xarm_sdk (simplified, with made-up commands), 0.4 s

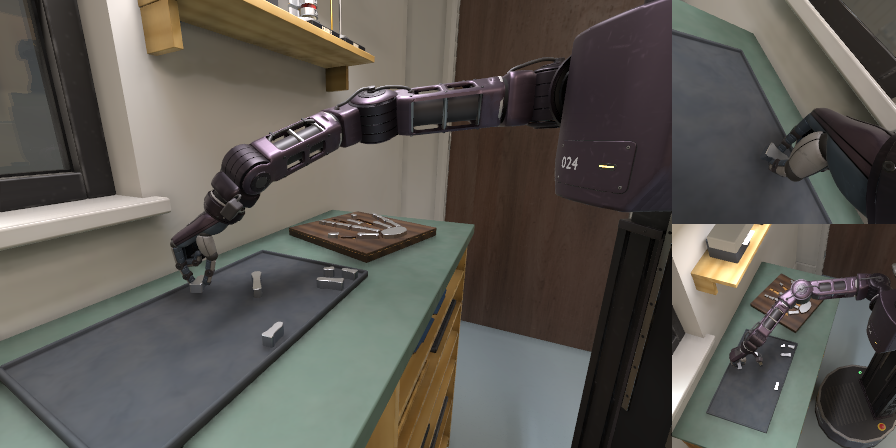R 685 -77 39, 0 0 -100, 100 0 0, 5, tips 13 25 105, 13 49 106, 5 36 60, -8 34 53, -18 33 47. Base. Camera 456 416 260, -1 -97 -26, -100 1 -2
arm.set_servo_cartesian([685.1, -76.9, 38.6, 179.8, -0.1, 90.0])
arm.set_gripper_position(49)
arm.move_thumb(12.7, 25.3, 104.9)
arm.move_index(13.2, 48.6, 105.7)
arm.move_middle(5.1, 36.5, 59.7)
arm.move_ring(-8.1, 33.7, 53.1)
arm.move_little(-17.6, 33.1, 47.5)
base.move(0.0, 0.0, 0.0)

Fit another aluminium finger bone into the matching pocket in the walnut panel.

arm.set_servo_cartesian([646.2, -126.2, 72.2, 179.9, 0.1, 105.8])
arm.set_gripper_position(0)
arm.move_thumb(12.9, 29.5, 104.0)
arm.move_index(13.6, 44.7, 104.5)
arm.move_middle(5.1, 36.5, 57.7)
arm.move_ring(-8.1, 34.7, 52.1)
arm.move_little(-17.3, 33.0, 47.9)
base.move(0.1, 0.1, 0.0)
